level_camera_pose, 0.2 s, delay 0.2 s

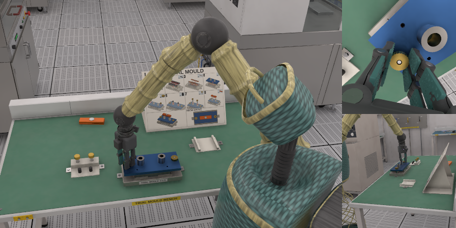R -155 1043 1185, 0 100 0, 69 0 -73, 27. Base. Camera 1122, 2 56 83, 100 -3 0
R461761546500600500569500427027 B500500500

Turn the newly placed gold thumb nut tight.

R461761546500600500572500430041
